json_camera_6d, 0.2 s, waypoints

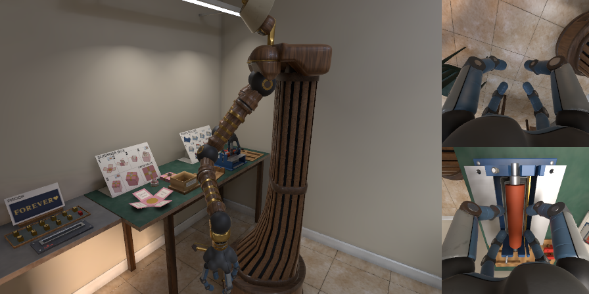R 83 46 2241, 0 95 30, -14 -30 94, 69, tips 0 -44 179, 44 0 179, 0 44 178, -44 0 179. L -2 549 1024, 0 95 30, -45 -27 85, 59, tips 0 40 179, 39 0 179, 0 -39 179, -39 0 179. Base. Camera 826, 0 -95 -30
{"right": {"position": [0.083, 0.046, 2.241], "rotation": [-0.991, 0.041, -0.131, -0.137, -0.299, 0.945], "gripper": 0.069, "thumb": [0.000, -0.044, 0.179], "index": [0.044, 0.000, 0.179], "middle": [0.000, 0.044, 0.178], "ring": [-0.044, 0.000, 0.179]}, "left": {"position": [-0.002, 0.549, 1.024], "rotation": [-0.896, 0.136, -0.424, -0.445, -0.270, 0.854], "gripper": 0.059, "thumb": [0.000, 0.040, 0.179], "index": [0.039, 0.000, 0.179], "middle": [0.000, -0.039, 0.179], "ring": [-0.039, 0.000, 0.179]}, "base": [0.000, 0.000, 0.000]}

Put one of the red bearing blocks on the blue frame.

{"right": {"position": [0.083, 0.013, 2.232], "rotation": [-0.991, 0.040, -0.131, -0.137, -0.298, 0.945], "gripper": 0.069, "thumb": [0.000, -0.044, 0.179], "index": [0.043, 0.000, 0.179], "middle": [0.000, 0.043, 0.178], "ring": [-0.043, 0.000, 0.179]}, "left": {"position": [-0.002, 0.549, 1.024], "rotation": [-0.896, 0.136, -0.424, -0.445, -0.270, 0.854], "gripper": 0.059, "thumb": [0.000, 0.040, 0.178], "index": [0.040, 0.000, 0.178], "middle": [0.000, -0.039, 0.178], "ring": [-0.040, 0.000, 0.178]}, "base": [0.000, 0.000, 0.000]}
